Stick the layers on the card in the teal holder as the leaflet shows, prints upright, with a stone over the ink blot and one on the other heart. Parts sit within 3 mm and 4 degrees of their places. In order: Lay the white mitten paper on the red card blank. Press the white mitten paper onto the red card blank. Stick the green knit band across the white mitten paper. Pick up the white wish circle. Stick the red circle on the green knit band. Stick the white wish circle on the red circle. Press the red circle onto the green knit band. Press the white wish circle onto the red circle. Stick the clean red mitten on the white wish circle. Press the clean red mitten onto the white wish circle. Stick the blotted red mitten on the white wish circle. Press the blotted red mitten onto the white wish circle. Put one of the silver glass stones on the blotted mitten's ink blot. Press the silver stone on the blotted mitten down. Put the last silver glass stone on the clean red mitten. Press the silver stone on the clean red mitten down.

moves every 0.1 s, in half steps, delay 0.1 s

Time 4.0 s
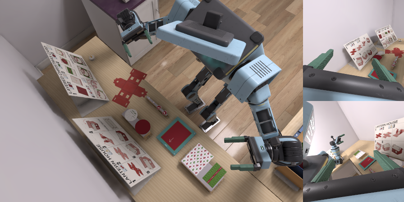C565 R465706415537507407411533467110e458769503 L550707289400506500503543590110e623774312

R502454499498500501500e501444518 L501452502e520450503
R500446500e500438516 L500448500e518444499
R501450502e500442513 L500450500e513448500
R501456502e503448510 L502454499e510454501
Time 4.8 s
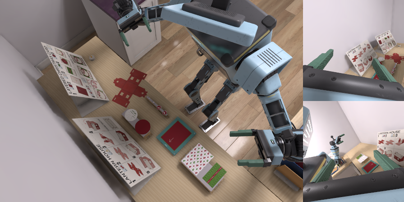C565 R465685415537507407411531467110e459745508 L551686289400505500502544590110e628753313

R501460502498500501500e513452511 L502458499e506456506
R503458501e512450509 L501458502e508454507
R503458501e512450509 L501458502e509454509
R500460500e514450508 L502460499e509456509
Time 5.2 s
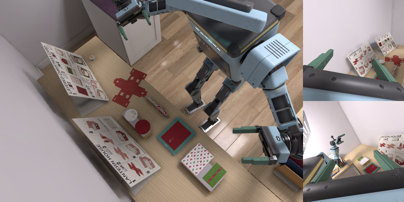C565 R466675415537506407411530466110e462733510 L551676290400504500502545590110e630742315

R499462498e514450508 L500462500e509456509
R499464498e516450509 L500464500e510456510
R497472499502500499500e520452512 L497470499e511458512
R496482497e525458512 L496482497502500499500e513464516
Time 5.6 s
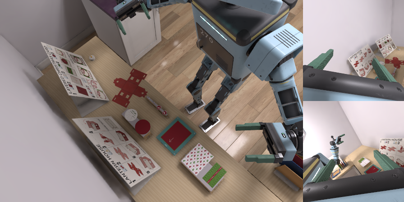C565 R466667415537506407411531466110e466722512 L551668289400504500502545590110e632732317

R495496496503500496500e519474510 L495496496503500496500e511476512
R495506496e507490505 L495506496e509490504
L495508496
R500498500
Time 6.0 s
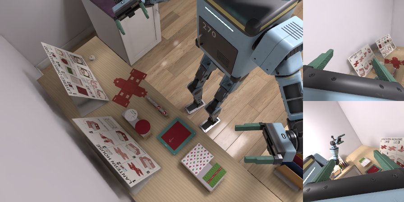C565 R464668414538506408412534467110e468720514 L550669288400507500503543590110e634730318

L504490503
R501496502
R501496502 B501500503
B503500516
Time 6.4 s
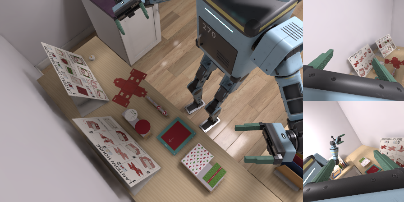C565 R465668414538506408412533466110e468719513 L550668289400506500503543590110e634729318

B506501534
B508501547
B508501548
B507501539
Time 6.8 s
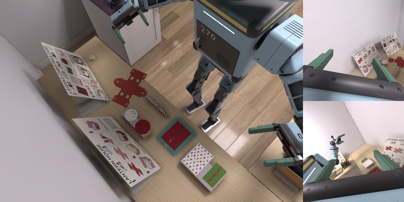C565 R466668398549506413417533456110e457719498 L566668284401506487491543590110e646729325

B504501522
hold
hold
hold
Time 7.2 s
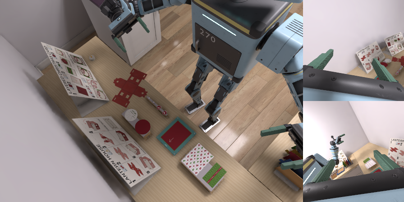C565 R466667394552506415418533452110e453719492 L572668284402506484488543589110e649729327

hold
hold
hold
hold
R500500500 L495508504492502496460
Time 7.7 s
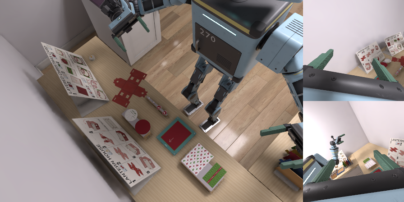C565 R466667394552506415418533452110e454719492 L571668284402506484488543589110e649729327

L490518508487506494460
L484524510482508491460
L480530511477508489460
L479536513472510486460
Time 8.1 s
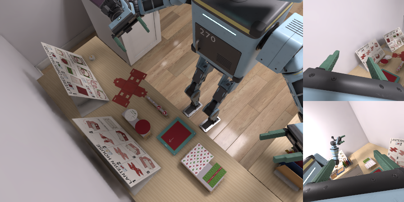C565 R466668394552506415418533452110e454719492 L569672285401510487494554584064e649730327

L478538516469512485463
L478538516469512485500
L478540516469512485500
L479540513469514485500
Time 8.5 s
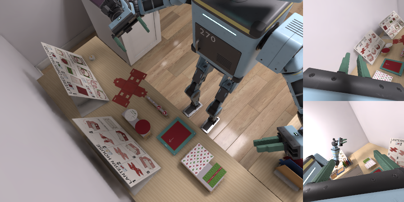C565 R466668394552506415418533452110e454719492 L564681289402519492508572569020e648732328

L479540513469514485500
L479540513469512485500
L479540513468512486500
L481540513469514485500
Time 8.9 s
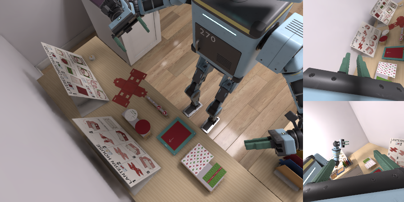C565 R466668394552506415418533452110e454719492 L559690292404528496523584549020e649732329

L481540513469514485500
L481542513469514485500
L483542512469514485500
L485542512469514485500
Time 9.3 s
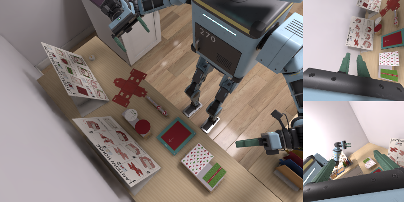C565 R466668394552506415418533452110e454719492 L554699295408538498537590525020e649732329

L485540512470514487500
L485540512470514487500
L486540509469514485500
L488540508469514485500
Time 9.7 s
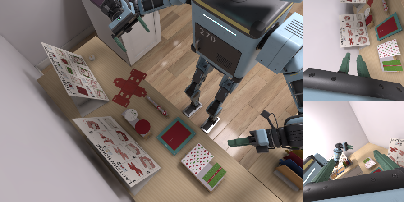C565 R466668394552506415418533452110e454719492 L551708297412548498548588499020e650731329

L488542508470514487500
L489540510470516487500
L489540510470516487500
L490540508470514487500
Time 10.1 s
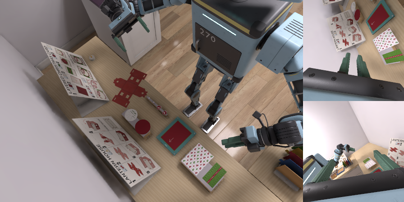C565 R466668394552506415418533452110e454719492 L548717299417556495555579473020e651730329

L492540507470514487500
L492538507470516487500
L492538507470516487500
L494538506470516487500e500500500
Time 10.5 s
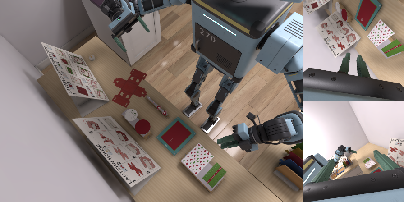C565 R466667394552506415418533452110e454719492 L546726301422562491558564449020e652729329

L494538506470516487500
L494538506470516487500
L496536506470516487500
L496538506472518486500
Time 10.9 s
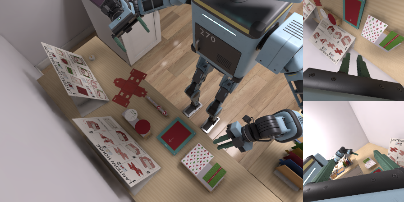C565 R466667394552506415418533452110e453719492 L545735302428567485555544429020e653729329

L496538506472518486500
L497536503470516487500
L498536505470516487500
L498536507471518489500
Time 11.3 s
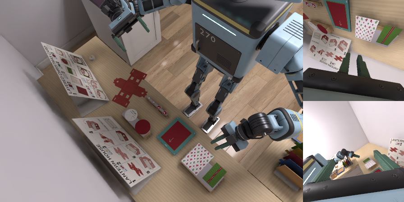C565 R466667394552506415418533452110e453719492 L544743303432571478549521415020e653728328

L498534505471518489500
L499534504472518486500
L499532504472518486500
L500532506470518487500
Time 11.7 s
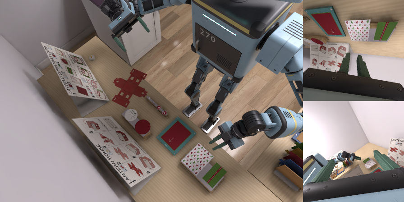C565 R466667394552506415418533452110e453719492 L543751304436571472537497407020e654728329

L500532506470518487500
L500530506472518486500
L502530506472518486500
L503528508471516489500
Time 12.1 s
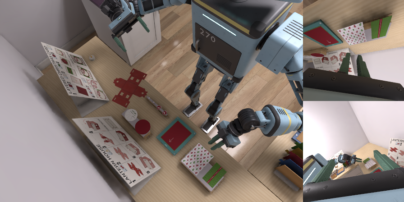C565 R466667394552506415418533452110e453719492 L543758306439571465522472406020e654729329

L505528509470516487500
L505526509472518486500
L505524509472518486500
L505524509472518486500
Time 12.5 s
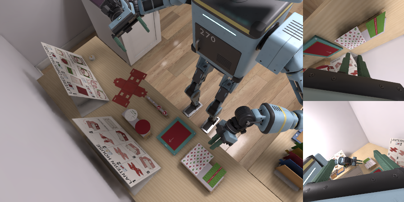C565 R466667394552506415418533452110e453719492 L544764307440568457506450413020e654730331

L504522511472518486500
L504522511470518487500
L503522509470518487500
L503522509473518488500
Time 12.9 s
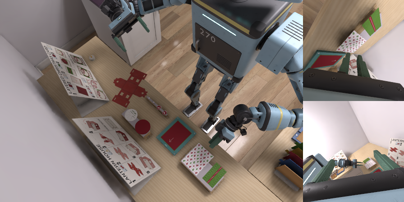C565 R466667394552506415418533452110e453719492 L545769310441563450488432427020e655731333

L504520511473518488500
L501520510470518487500
L501520508473516488500
L500520506475514489500
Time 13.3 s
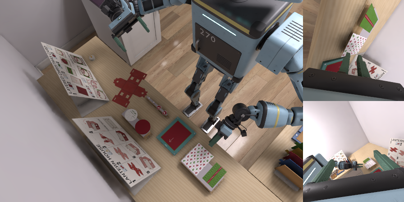C565 R466667394552506415418533452110e453719492 L546773312440558445472420447020e655733335

L499520503478512491500
L498518501482510491500
L497512499487508494500
L497506499
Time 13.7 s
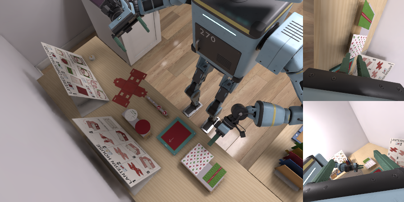C565 R466667394552506415418533452110e453719492 L545777312439553442462415462020e655734336

hold
L500500500
hold
L499500498
L497504491
L494510483500498500500
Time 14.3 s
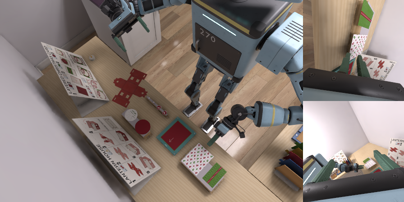C565 R466667394552506415418533452110e453719492 L545778312438553442462415464020e655735336

L492518484
L489524487
L487524487
L484520484
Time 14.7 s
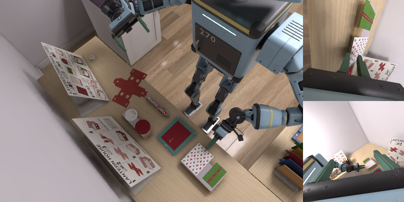C565 R466667394552506415418533452110e453719492 L543782309439553441462415463020e652737336

L481514483
L484508484
L490504489
L494498494
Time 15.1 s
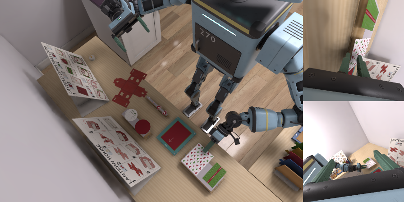C565 R466667394552506415418533452110e453719492 L539785305439553441462415463020e648739336

L497490499
L498484501
L497484499
L499486498
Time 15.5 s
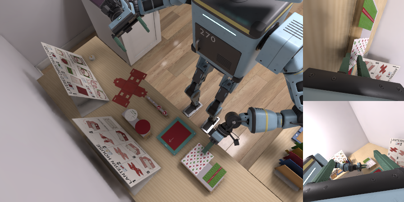C565 R466667394552506415418533452110e453719492 L539783305439553441462415463020e648738335

L499490498
hold
hold
L499500498500500500480
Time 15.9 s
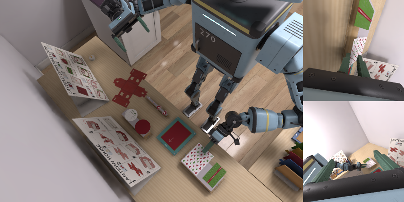C565 R466667394552506415418533452110e453719492 L539781305439553441462415463020e648738334

hold
hold
hold
hold
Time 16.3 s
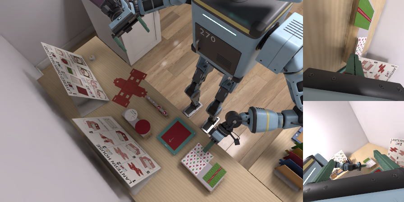C565 R466667394552506415418533452110e453719492 L539781305439553441462415463000e648738334

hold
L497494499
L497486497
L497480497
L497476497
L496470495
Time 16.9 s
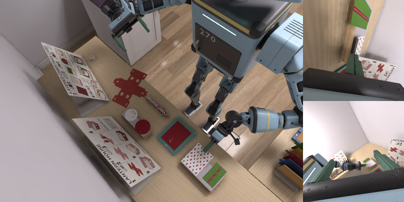C565 R466667394552506415418533452110e453719492 L538778304439553441462415463000e648736333

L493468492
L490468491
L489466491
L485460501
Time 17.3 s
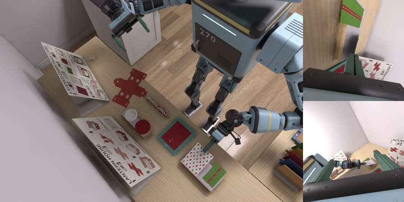C565 R466667394552506415418533452110e453719492 L536770302439553441462415463000e647734330

L478454516
L464458536
L451468555
L444480570
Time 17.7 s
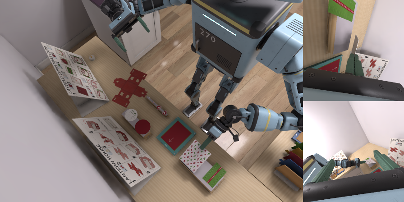C565 R466667394552506415418533452110e453719492 L530761308439553442462415463000e638739330

L440492578e421550527
L440506578
L443516575
L454528564
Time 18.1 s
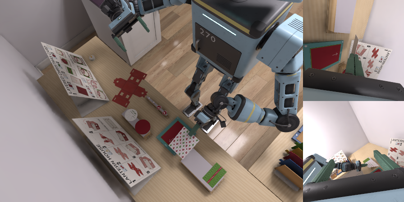C565 R466667394552506415418533452110e454719492 L517761325439553441462415463000e622750338

L464534550500502500500
L477536531
L489532517
L496520508
